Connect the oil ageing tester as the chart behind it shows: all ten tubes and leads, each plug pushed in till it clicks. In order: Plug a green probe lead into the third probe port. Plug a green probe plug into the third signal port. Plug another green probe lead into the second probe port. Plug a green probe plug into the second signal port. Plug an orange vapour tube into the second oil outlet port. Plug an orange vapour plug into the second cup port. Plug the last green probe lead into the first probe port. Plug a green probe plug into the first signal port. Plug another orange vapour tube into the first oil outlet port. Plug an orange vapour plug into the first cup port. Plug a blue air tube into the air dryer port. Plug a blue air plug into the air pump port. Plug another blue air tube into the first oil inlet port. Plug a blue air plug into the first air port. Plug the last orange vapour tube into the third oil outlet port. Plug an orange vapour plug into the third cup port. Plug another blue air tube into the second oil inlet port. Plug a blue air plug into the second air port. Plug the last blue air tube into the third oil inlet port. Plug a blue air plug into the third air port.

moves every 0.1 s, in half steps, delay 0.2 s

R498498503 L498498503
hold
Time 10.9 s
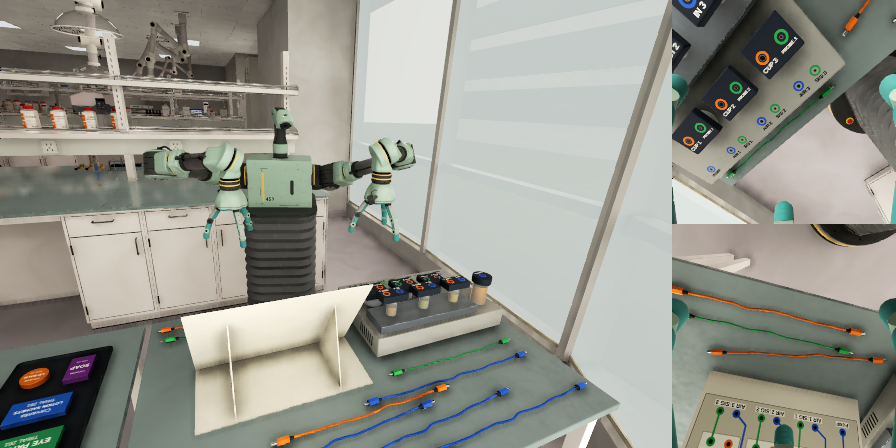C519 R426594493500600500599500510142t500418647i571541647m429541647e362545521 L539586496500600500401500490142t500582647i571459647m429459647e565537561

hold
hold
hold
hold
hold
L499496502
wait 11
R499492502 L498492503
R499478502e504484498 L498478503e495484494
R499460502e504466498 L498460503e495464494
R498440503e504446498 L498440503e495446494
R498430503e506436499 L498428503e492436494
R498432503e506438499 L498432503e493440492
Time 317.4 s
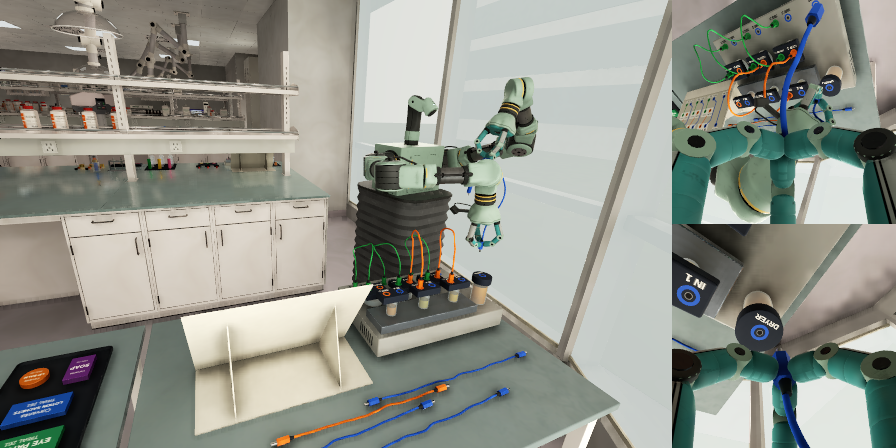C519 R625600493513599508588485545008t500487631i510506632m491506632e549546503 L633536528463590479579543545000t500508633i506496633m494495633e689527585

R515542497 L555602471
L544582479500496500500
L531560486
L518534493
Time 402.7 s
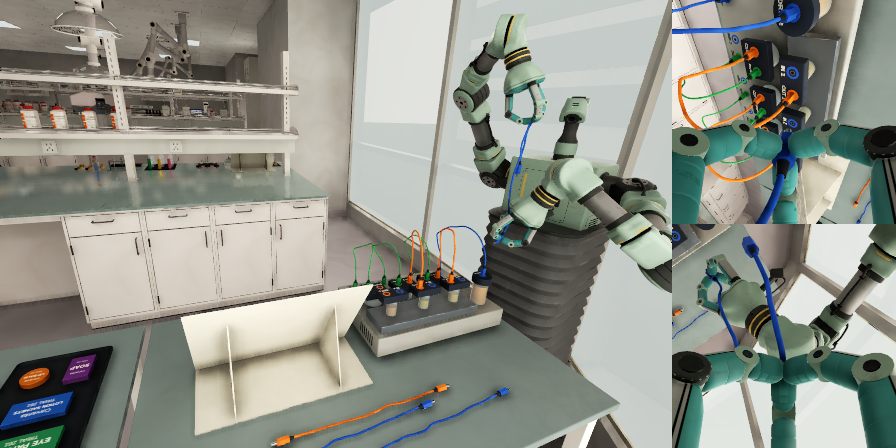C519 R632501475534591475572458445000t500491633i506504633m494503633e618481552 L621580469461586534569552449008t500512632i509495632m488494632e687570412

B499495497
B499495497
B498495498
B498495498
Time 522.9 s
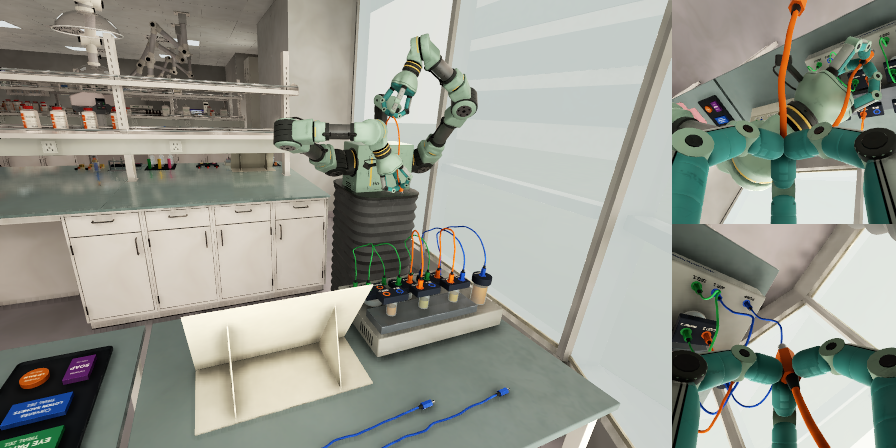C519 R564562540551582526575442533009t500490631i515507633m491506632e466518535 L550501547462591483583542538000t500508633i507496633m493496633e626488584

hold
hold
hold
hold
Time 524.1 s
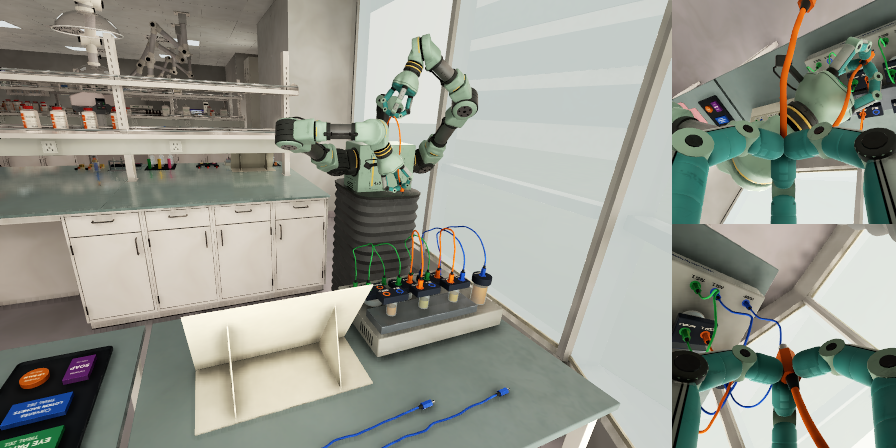C519 R564562540551582526575443533009t500490631i514507633m491506632e465518536 L551502547462591483583542538000t500508633i507496633m493496633e625487584

hold
hold
Rt501507496i475487472
hold
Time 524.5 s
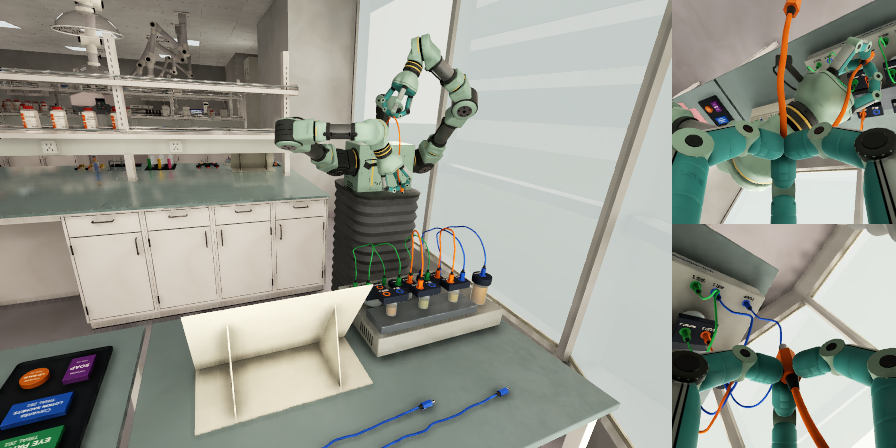C519 R564562540551582526575443533008t500490631i514507633m491506632e465518536 L551501547462591483583542538000t500508633i507496633m493496633e625487584

hold
hold
B502498501
B509490502
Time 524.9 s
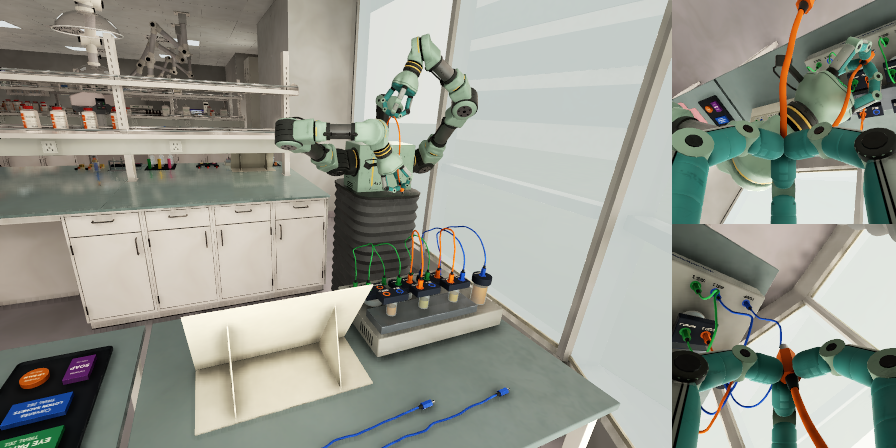C519 R564562540551582526575443533008t500490631i514507633m491506632e465518536 L551502547462591483583542538000t500508633i507496633m493496633e625487584

B519479504
B529467507
B536459509
B541454510
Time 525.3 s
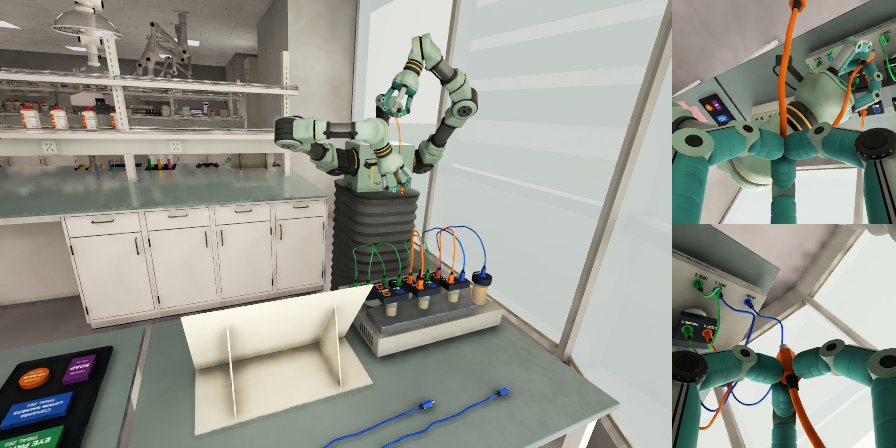C519 R562561534551582526575443534008t500490631i514507633m491506632e462519526 L549501541462590482582543538000t500508633i507496633m493496633e621488576

Rt501506497i474488472m521497485 B541453509
B538457509
Rt501506497 B531465507
Rt501507496i476487473 B522475505
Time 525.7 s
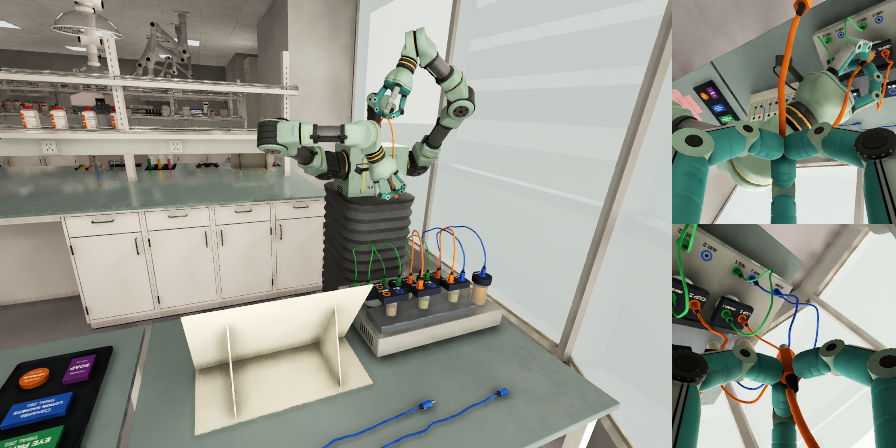C519 R552563511550582528574442535008t500490631i513508632m491505632e453518503 L538502518463591482581541541000t500508633i507496633m493496633e611488557

Rt501507496 B511487503
Rt501507496
Rt501507496
hold
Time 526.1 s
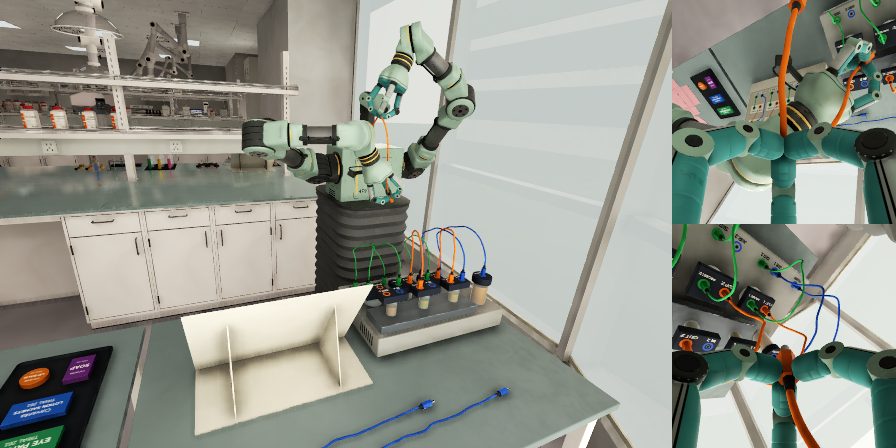C519 R549562502550582529573442536008t500490632i513508631m491506632e451518494 L535502508463591481581542542000t500508633i507496633m493496633e609487550

hold
hold
hold
L502498501
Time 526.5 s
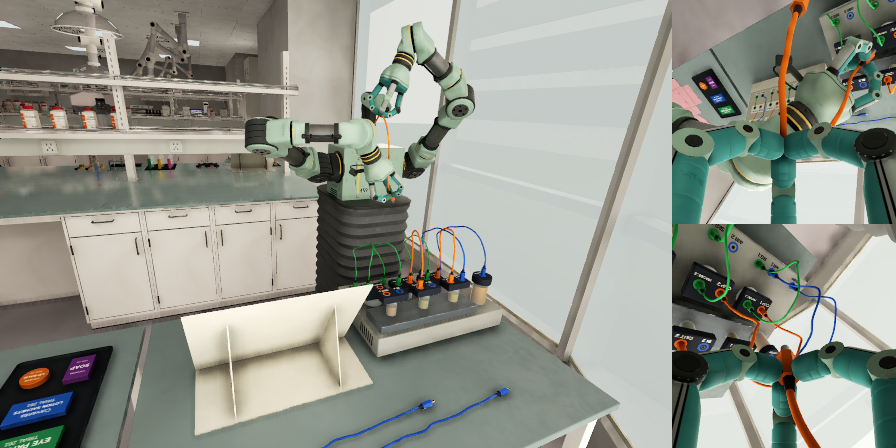C519 R549562503550582528573443537008t500490632i513508631m491506632e450518494 L535501510463591481581542541000t500508633i507496633m493496633e607487550

hold
hold
hold
hold
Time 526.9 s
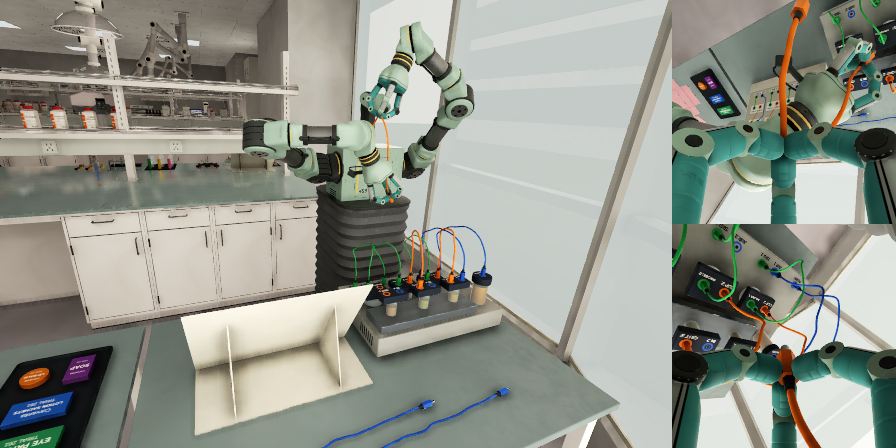C519 R549562502550582529573443536008t500490632i513508631m491506632e450518494 L535502509463591481581542541000t500508633i507496633m493496633e608487550

hold
hold
Rt501507495
hold
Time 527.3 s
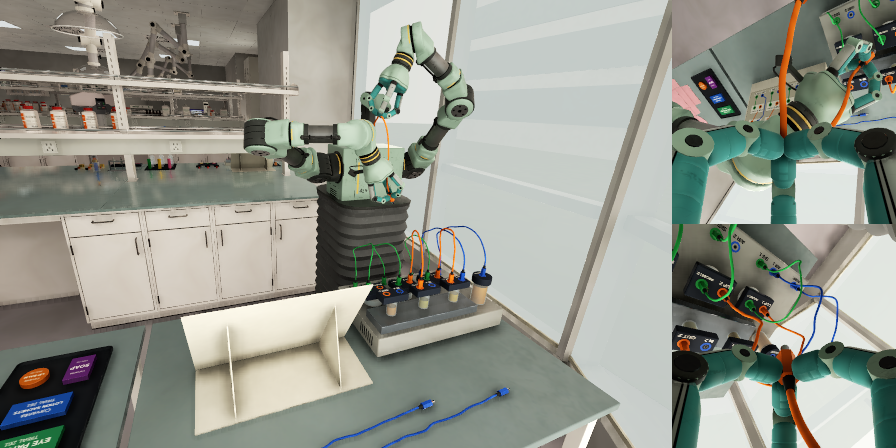C519 R549562503550582529573443537008t500490632i513508631m491506632e450518494 L535502510463591481581542541000t500508633i507496633m493496633e607487550

hold
hold
hold
hold
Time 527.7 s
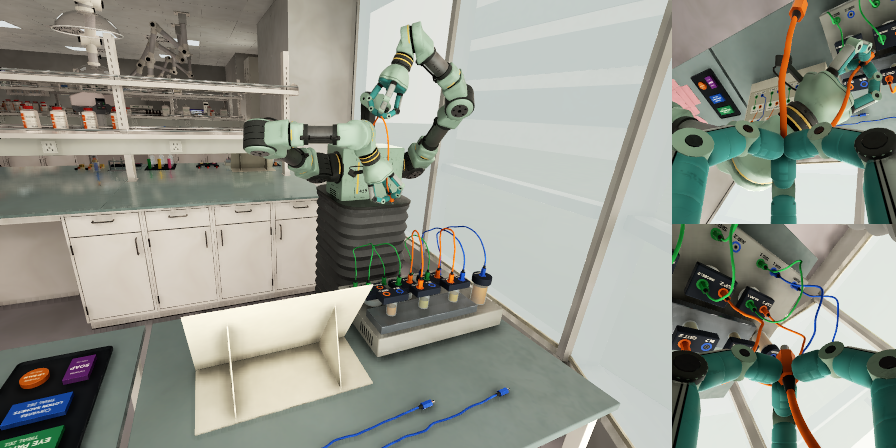C519 R549562503550582528573443537008t500490632i513508631m491506632e450518494 L535501510463591481581542541000t500508633i507496633m493496633e608487550

Rt501506497i478489478m518498489
Rt501504498i481491482m515499492
Rt501504498i479490480m515499491
Rt501504497i478489477
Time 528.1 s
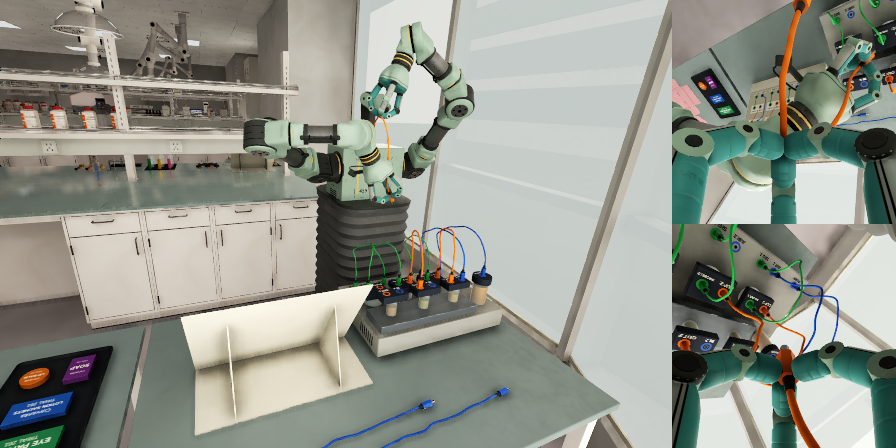C519 R549562503550582528573443537008t500490632i512508631m491506632e450518494 L535502510463591481581542541000t500508633i507496633m493496633e607487550

Rt501504497
Rt501504498
Rt501504498i478489478
Rt501504497
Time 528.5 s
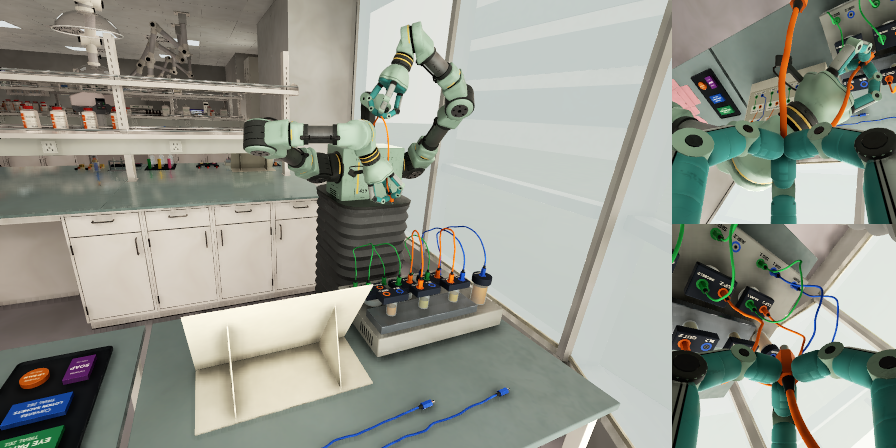C519 R549562503550582528573443537008t500489631i512507631m491505632e450518494 L535502510463591481581542541000t500508633i507496633m493496633e607487550

Rt501504497 L502500504
R500504493498500503500t501505498 L506510502
R496512479494500508500t501505498i479489479 L512524497
R491530450491500515500t501505498 L521552489500498500500
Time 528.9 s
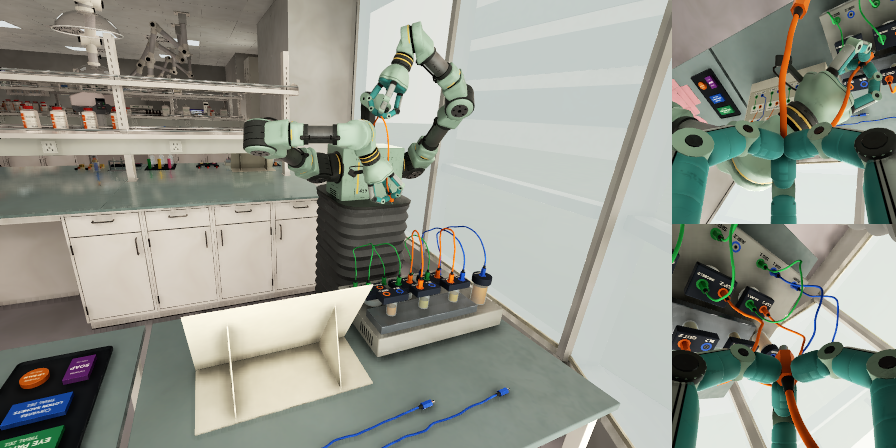C519 R549562503550582528573443537008t500489631i512507631m491506632e450518494 L535502510463591481581542541000t500508633i507496633m493496633e608488550

R486544426486500522500t501505497 L530576480
R482556408482502529500t501505497 L535598474500496500500
R480560399480502533500t501506497i478489478m516498490 L539608472
R478562395479502534500t501508495i477488475m517497488 L539612472
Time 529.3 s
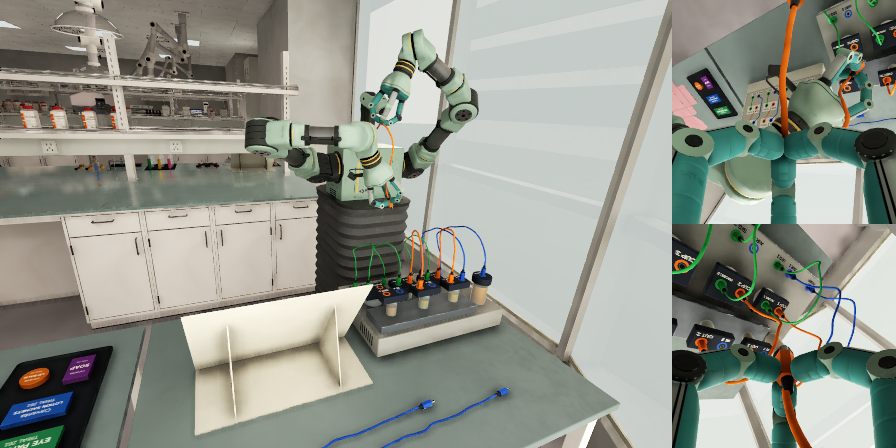C519 R547567494543587524578451539008t500489632i512507631m491506632e454518492 L538510507463591481581542542000t500508633i507496633m493496633e615494546

R476564393480502533500t501509494i475487473m519495486 L540612475500498500500
R476566396480502533500t501510493m520495484 L540612475500496500500
R478570400482502529500t501510493i477488476m520495485 L540612475
R480580409485500523500t501510493i477488477 L539612472500496500500
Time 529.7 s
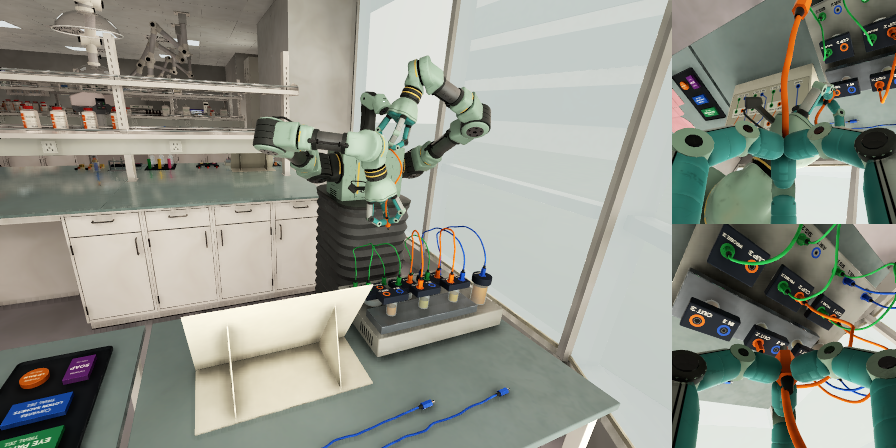C519 R543578477527595514585470543008t500489632i512507631m491505632e462517490 L544528502463591480580542543000t500508633i507496633m493496633e624507541

R484592419488500516500t501510493 L540612470
R487600435t501510493i477488476 L540612470500496500500
R495602448 L539614472
R507590468e533552477 L541612473500496500500t500482485
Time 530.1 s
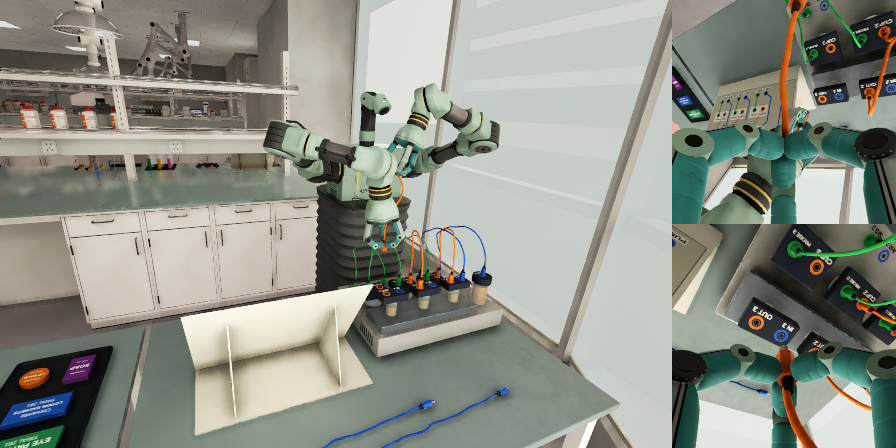C519 R540592461515599507588484544008t500489631i512507631m491506632e468522486 L551547497463591480579542545000t500508633i507496633m493496633e632520538

R521576486 L541612473
R527552501 L541608473
R525532510 L538604476500498500500i478513478m522513477
R517516508 L530584480
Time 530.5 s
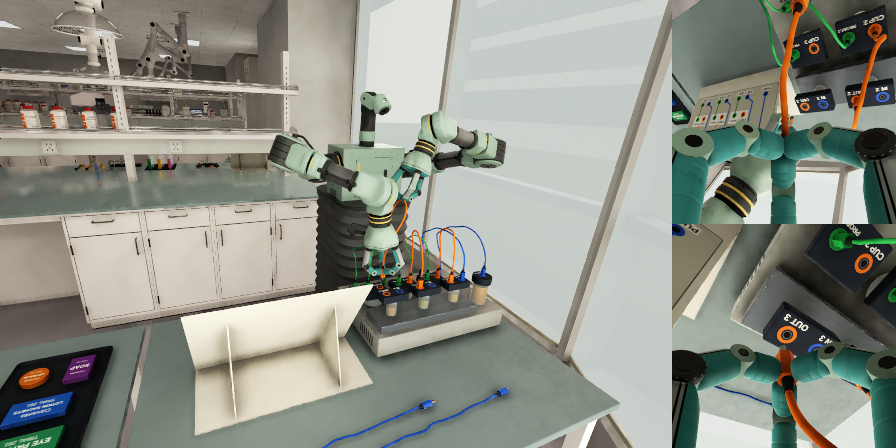C519 R541607455514599506588485544008t500489631i512507631m491506632e473529483 L557565492464591479578542546000t500508633i507496633m493495633e638532538

L520560487498498499500
R504500505 L510532493498498499500
hold
L502502501
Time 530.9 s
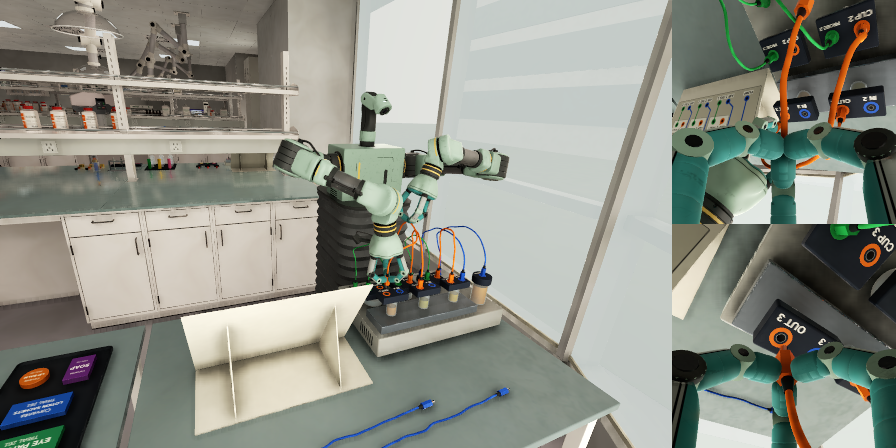C519 R543610456514599506588485544008t500489631i512507631m491506632e474530482 L562579488464591479578542547000t500508633i507496633m493495633e641540538

hold
hold
hold
hold
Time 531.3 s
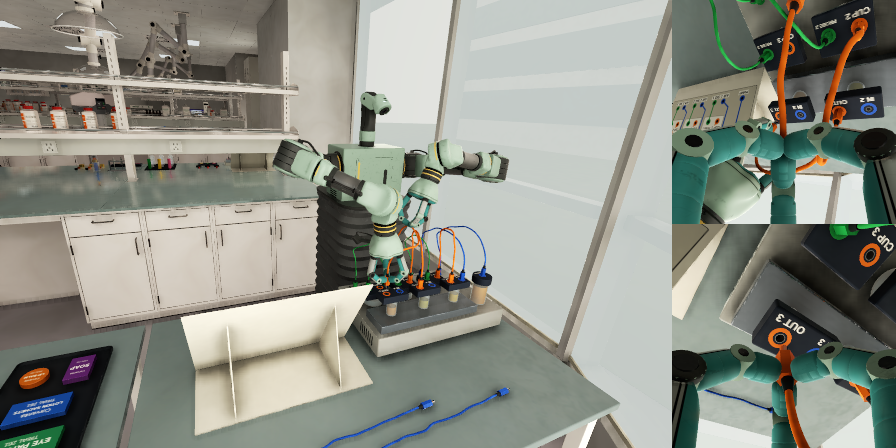C519 R543610456514599506588485544008t500489631i512507631m491506632e474530482 L562580488464591478578542547000t500508633i507496633m493495633e641541538

Rt501511492i477488477
hold
hold
R503502502498500506500
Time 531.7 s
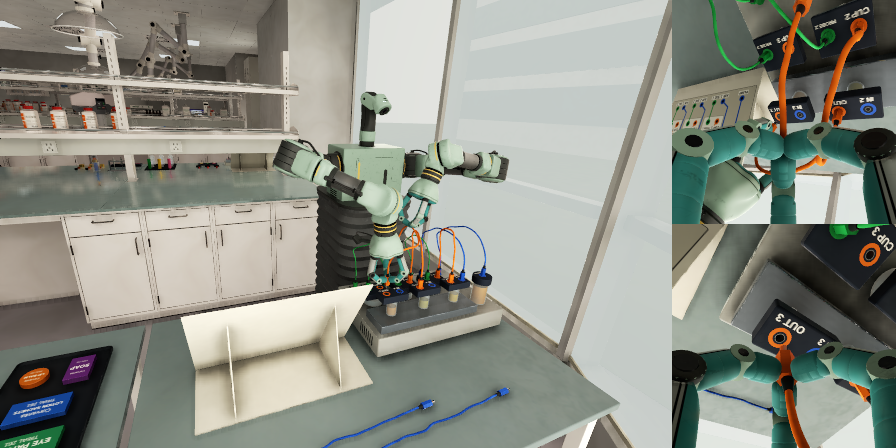C519 R543610456514599506588485544008t500489631i512507631m491506632e474530482 L562580488464591478578542547000t500508633i507496633m493495633e641541538

R504510501496500512500
R506514499
R504516501
R503514502
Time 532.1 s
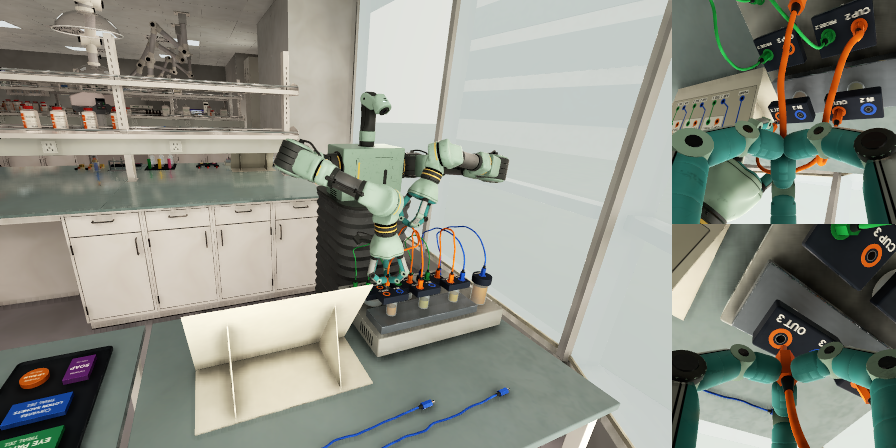C519 R544612456510599504589489545008t500489631i512507631m491506632e477530482 L562580488464591478578542547000t500508633i507496633m493495633e641541538

R500514503
R498512503
R498512503
R500510503
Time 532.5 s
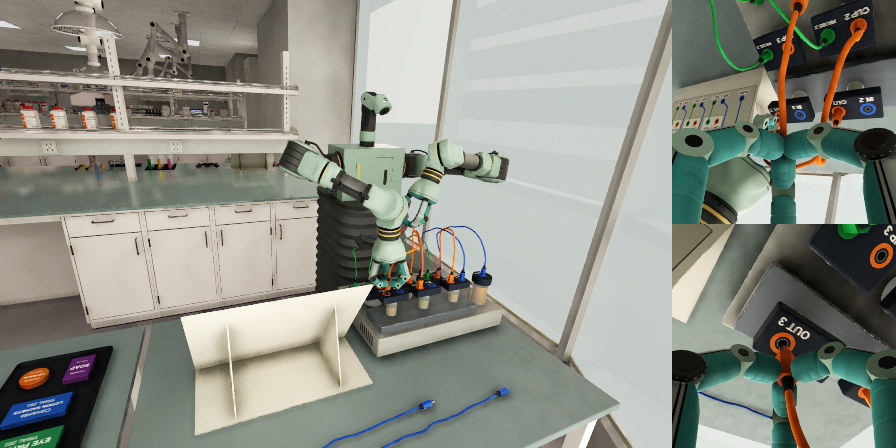C519 R544614456509600504589490545008t500489631i512507631m491506632e478531482 L562580488464591478578542547000t500508633i507496633m493495633e641541538

R502510504t501511492i478488479m520494485
hold
hold
hold
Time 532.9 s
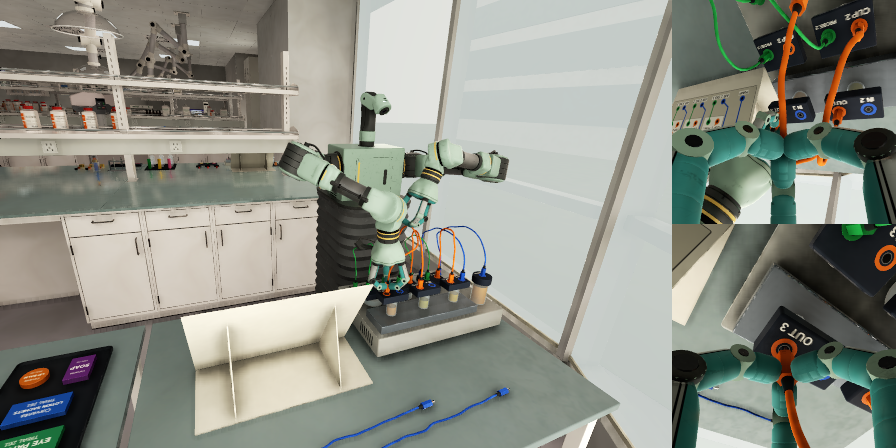C519 R544616456509600504589490545008t500489631i512507631m491506632e478532481 L562580488464591478578542547000t500508633i507496633m493495633e641541538

Rt501511492i477488478
hold
hold
Rt501511492i478488479
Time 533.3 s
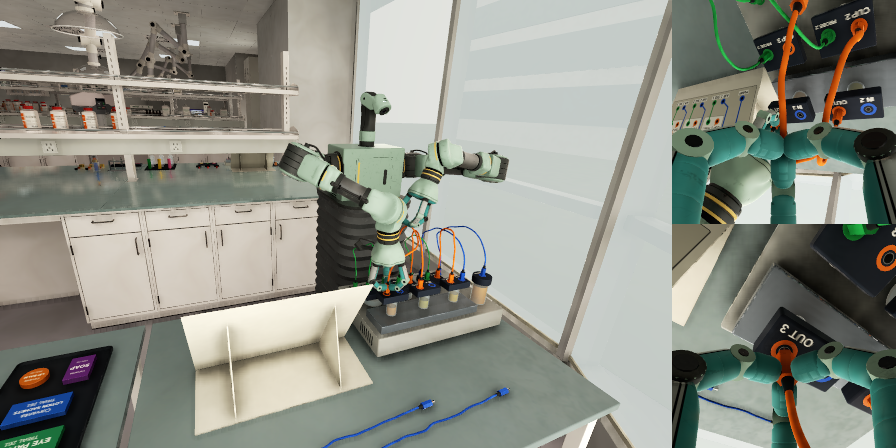C519 R544616456509600504589490545008t500489631i512507631m491506632e479533481 L562580488464591478578542547000t500508633i507496633m493495633e641541538

hold
R500504503
R500512503
R500520503
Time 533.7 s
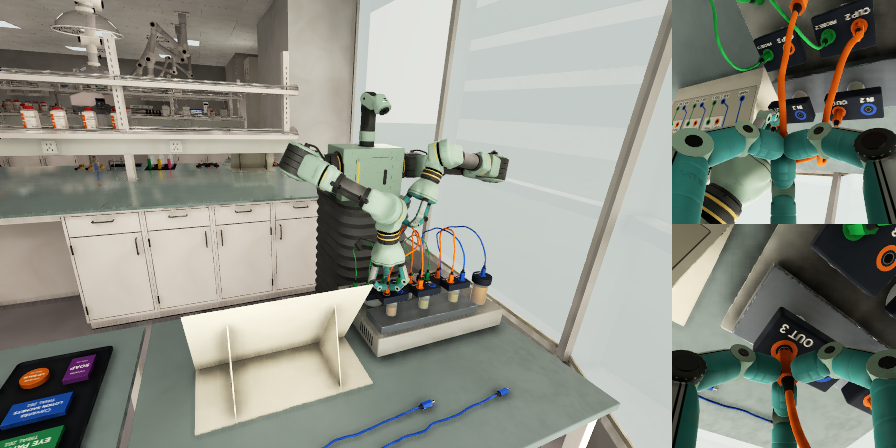C519 R544616456509600504589491545008t500489631i512507631m491506632e479533481 L562580488464591478578542547000t500508633i507496633m493495633e641541538

R500526503
R500528503
hold
R502514501t500513490i480488484m520488481
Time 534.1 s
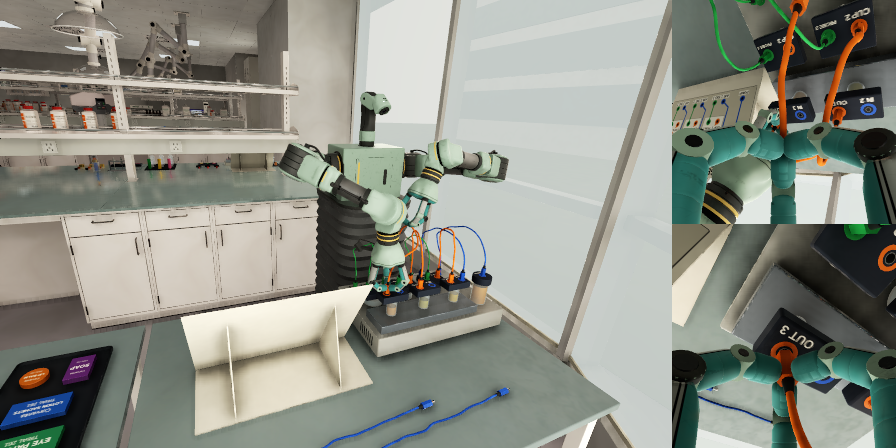C519 R544618456509600504589490545008t500489631i512508630m491506632e479534481 L562580488464591478578542547000t500508633i507496633m493495633e641541538

R502506501
R502504501
hold
hold
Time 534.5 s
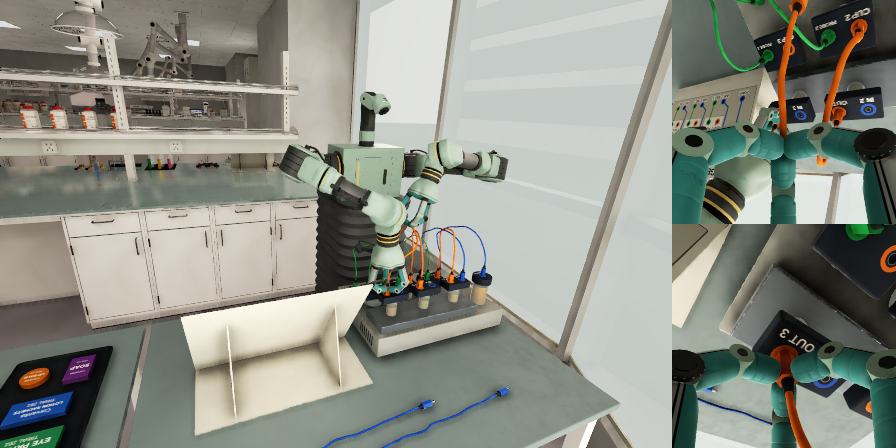C519 R544618456509600504589490545008t500489631i512507631m491505632e479534481 L562580488464591478578542547000t500508633i507496633m493495633e641541538

hold
hold
R500500503t500511493i484491489m516492487
R500498503t500504498i494497497m506497496
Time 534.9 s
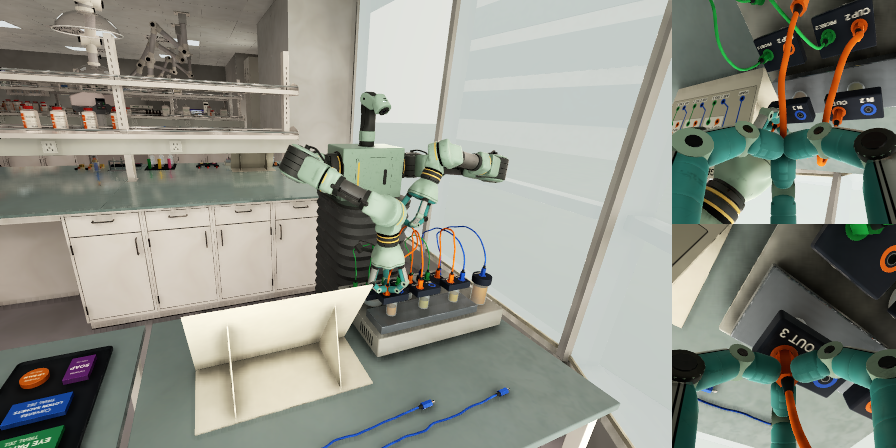C519 R544618456509600504589490545008t500489631i512507631m491505632e479534481 L562580488464591478578542547000t500508633i507496633m493495633e641541538

Rt500499500i501500500m500501500
R500496503t500498500i502501500m498501500
R500492503t500496500i502502500m497502500
R499484502t500495500i503502500m497502500
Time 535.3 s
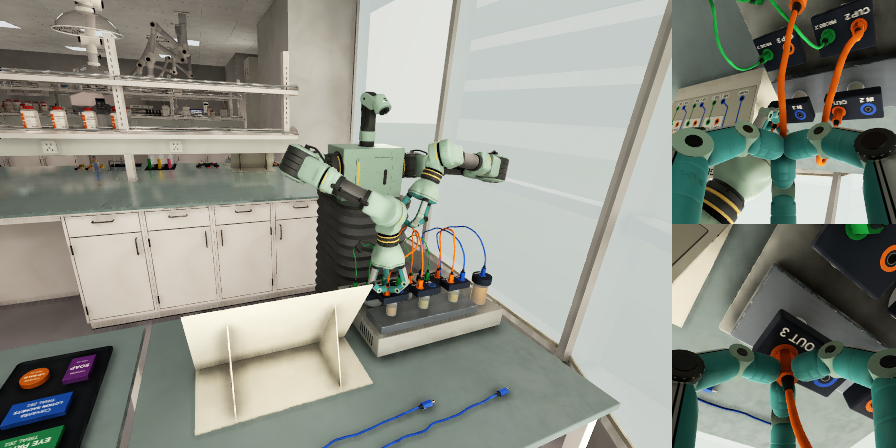C519 R544618456509600504589490545011t500487631i514508631m489505632e479534481 L562580488464591478578542547000t500508633i507496633m493495633e641541538

R494468501m497502500
R485456496
R470446490t500499501i500500501m497502501
R456440481t500498501m497502501
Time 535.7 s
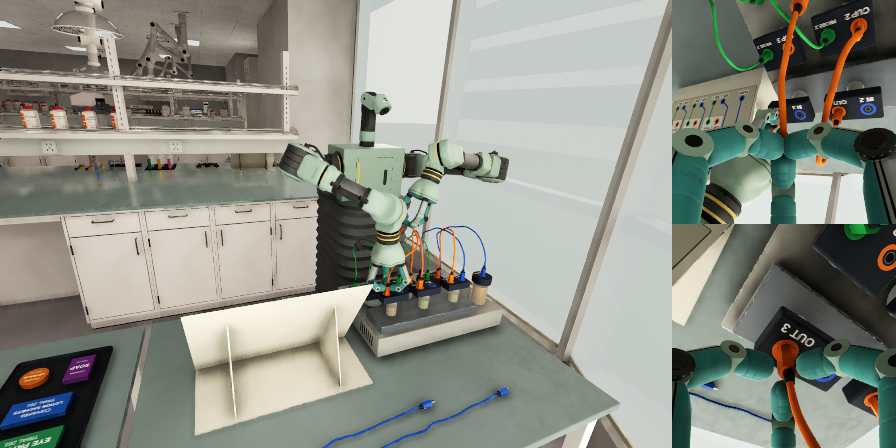C519 R543614455509600504589490545019t500483631i517509631m486507632e478532482 L562580488464591478578542547000t500508633i507496633m493495633e641541538

R450430479499498502500i500500501
R456418481497494500500t500499501
R473408489494484498500 L499494502
R487402497490474493500 L496490499
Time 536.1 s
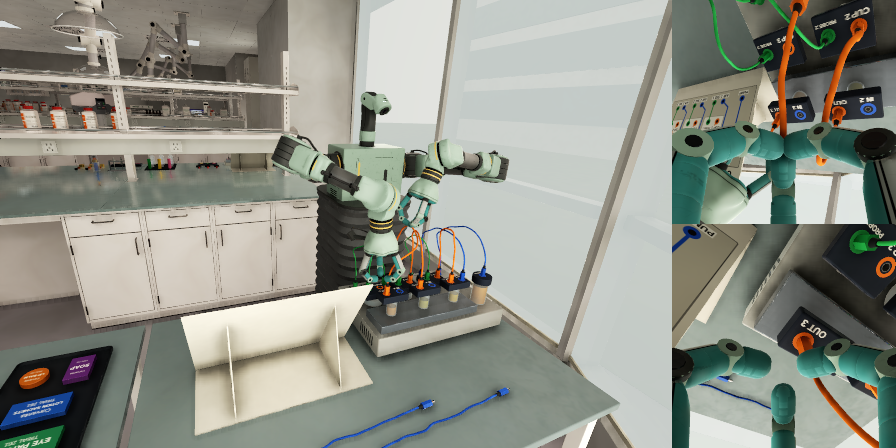C519 R536602452509600503588491546022t500481632i516509632m483509633e472526484 L562580488464591478578542547000t500508633i507496633m493495633e641541538

R496402502487464490500 L489484494
R499406504486458489500 L483476489499500502500
R498412506484456488500 L474468485
R499420512484454488500 L469458478
